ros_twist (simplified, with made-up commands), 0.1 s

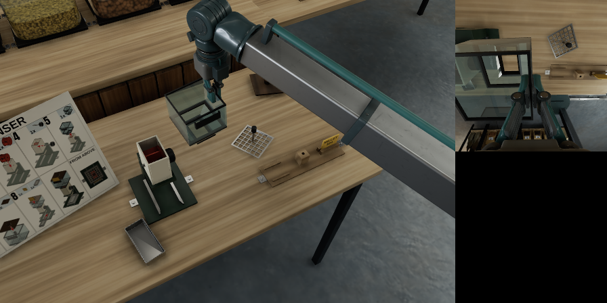R 886 373 1068, 3 -5 -100, 5 -100 5, 2. Base. Camera 263 692 1750, 53 -30 -79, -49 -87 1

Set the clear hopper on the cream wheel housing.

twist: {linear: {x: -0.024, y: 0.167, z: 0.157}, angular: {x: -0.05, y: -0.05, z: -0.13}}
gripper: {position: 0.000}
cmd_vel: {linear: {x: 0.000, y: 0.000}, angular: {z: 0.00}}
